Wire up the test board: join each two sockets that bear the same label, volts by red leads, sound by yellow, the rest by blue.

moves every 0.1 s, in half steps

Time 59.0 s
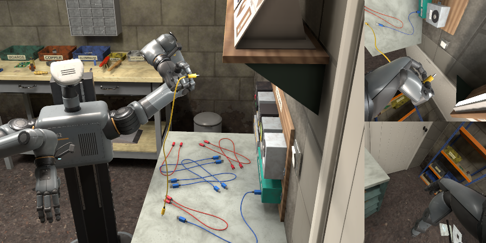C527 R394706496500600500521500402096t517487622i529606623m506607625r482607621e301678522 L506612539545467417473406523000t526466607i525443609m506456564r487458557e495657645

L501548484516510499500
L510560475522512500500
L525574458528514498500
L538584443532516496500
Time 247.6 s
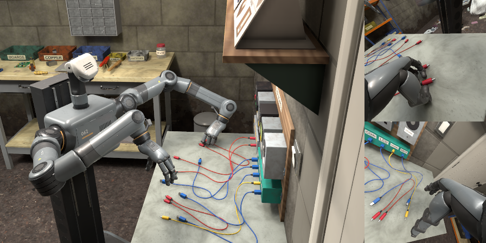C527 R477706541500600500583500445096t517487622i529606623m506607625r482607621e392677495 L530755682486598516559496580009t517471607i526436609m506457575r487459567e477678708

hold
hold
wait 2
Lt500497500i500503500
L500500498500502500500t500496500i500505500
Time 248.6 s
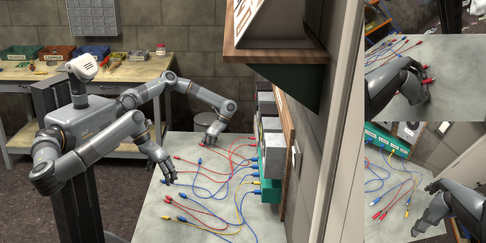C527 R477706540500600500583500445096t517487622i529606623m506607625r482607621e392677495 L530755681485598516560496580002t517468608i525442609m506457575r487459567e477678708

Lt501494496i500506496m500500498r500500498
Lt502486492i499512491m500500497r500500497
Lt503481490i499516489m500500497r500500497
Lt503483492m500500497r500500497
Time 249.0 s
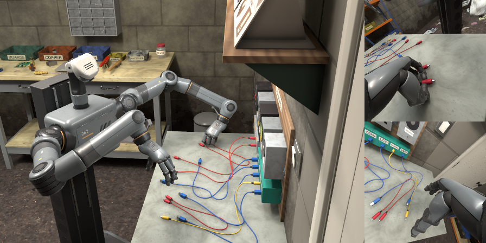C527 R477706541500600500583500445096t517487622i529606623m506607625r482607621e392677495 L530755682485598516560496580000t516465605i525444607m506456572r487459564e477678708

Lt505483492i499516490m500500497r500500497
Lm500500497r500500497
Lm500500497r500500497
Li499517489m500500497r500500497
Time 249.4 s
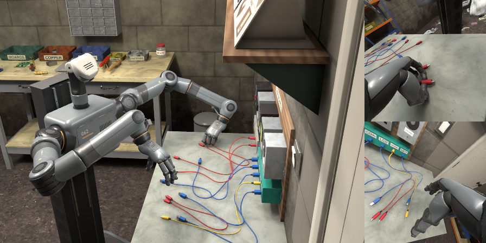C527 R477706541500600500583500445096t517487622i529606623m506607625r482607621e392677495 L530755682485598516560496580000t515464606i525444608m506456569r487459561e477678708

hold
Lm500500497r500499498
hold
hold
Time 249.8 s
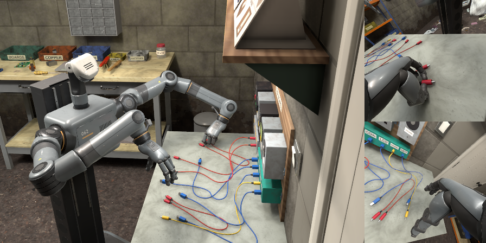C527 R477706541500600500583500445096t517487622i529606623m506607625r482607621e392677495 L530755682485598516560496580000t515465606i525444608m506456565r487458558e477678708

Lm500499498r500499499
Lt512484492
Lr500499499
Lt512484492
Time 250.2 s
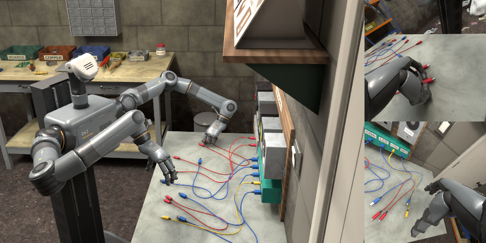C527 R477706541500600500583500445096t517487622i529606623m506607625r482607621e392677495 L530755682485598516560496580000t520466607i525444608m506455563r486457557e477678708

Lt511483491
Lt508483491
Lt503483491
hold
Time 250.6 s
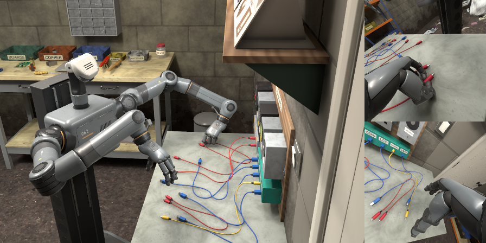C527 R477706541500600500583500445096t517487622i529606623m506607625r482607621e392677495 L530755682485598516560496580000t529466607i525444609m506455563r486457557e477678708

hold
hold
hold
L498470500
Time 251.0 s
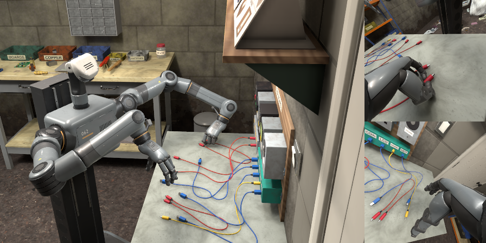C527 R477706541500600500583500445096t517487622i529606623m506607625r482607621e392677495 L530755682485598516560496580000t528466607i525444609m506455563r486457557e477678708

L498442502500504498500
L496430502502522496500
L492438501504542496500
L492460501504558494500
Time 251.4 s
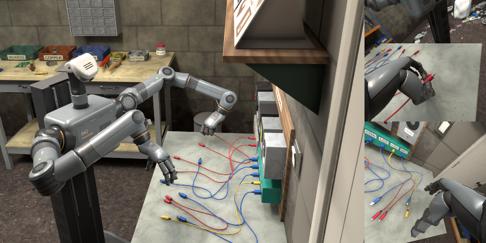C527 R477706541500600500583500445096t517487622i529606623m506607625r482607621e392677495 L529741682493598520576493565000t528466607i525444609m506455563r486457557e475673708

L492484503505568492500
L494496504505572492500
L496498502502572494500
L500500502502572496500
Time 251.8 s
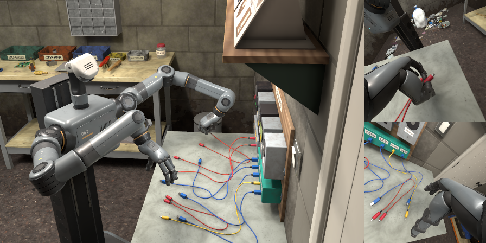C527 R477706541500600500583500445096t517487622i529606623m506607625r482607621e392677495 L529740683510597522598487516000t528466607i525444609m506455563r486457557e475671708

L504498502500572494500
L508498501498572496500
L512496501498572498500
L518494499498572500500
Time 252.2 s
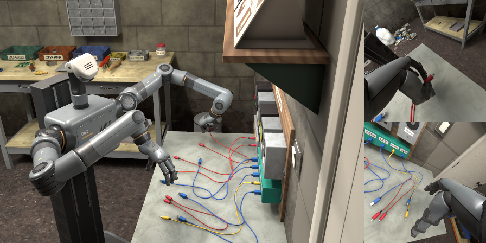C527 R477706541500600500583500445096t517487622i529606623m506607625r482607621e392677495 L531739683522597512591484463000t528466607i525444609m506455563r486457557e474669708

L522492498500572502500
L526490496500572502500
L531488494500572502500
L537486493502572504500
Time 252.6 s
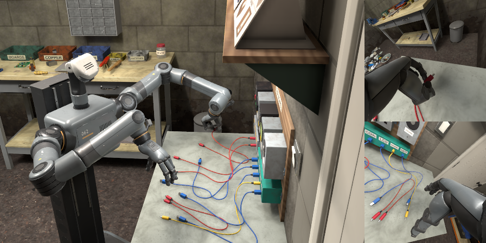C527 R477706541500600500583500445096t517487622i529606623m506607625r482607621e392677495 L538737682523597500559486420000t528466607i525444609m506455563r486457557e473667708

L541486491506572504500
L543488489508572505500
L547486487510572505500
L553490486512570505500
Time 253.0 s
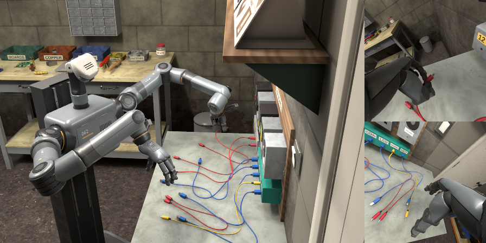C527 R477706541500600500583500445096t517487622i529606623m506607625r482607621e392677495 L548734679517598495509494401000t528466607i525444609m506455563r486457557e473667708

L559496482514570503500
L574506479514568499500
L588514478514560497500
L583512484508536499500
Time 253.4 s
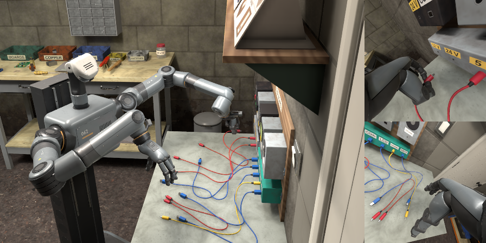C527 R477706541500600500583500445096t517487622i529606623m506607625r482607621e392677495 L562735675515599498467503406000t528466607i525444609m506455563r486457557e478671706

L571506491502512498500e536528473
L544502495500502498500e524516480
L520500497e511504489
L506498500e504504496
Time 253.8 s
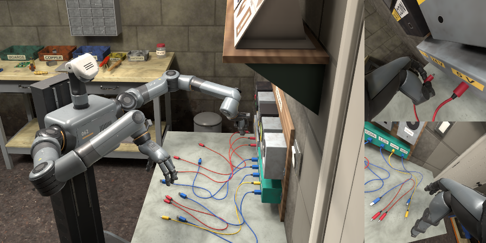C527 R477706540500600500583500445096t517487622i529606623m506607625r482607621e392677495 L573736674515599499461505408000t528466607i525444609m506455563r486457557e483675701

L502498500e500502500
hold
hold
hold
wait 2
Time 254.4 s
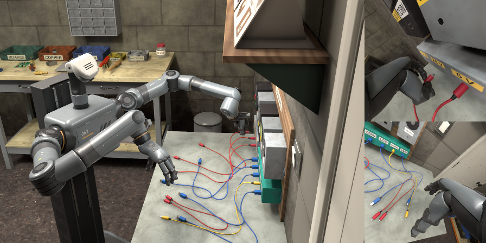C527 R477706540500600500583500445096t517487622i529606623m506607625r482607621e392677495 L573736674516599498461505408000t528466607i525444609m506455563r486457557e483675701

L506500498500500498500
L514500497
L516498495
L516498495
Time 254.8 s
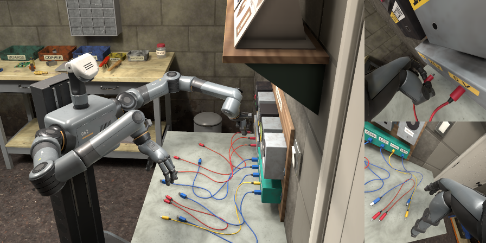C527 R477706541500600500583500445096t517487622i529606623m506607625r482607621e392677495 L575736673516599498461505408000t528466607i525444609m506455563r486457557e484676700

L512500499
L510500499
L508498501
L506498500498500498500
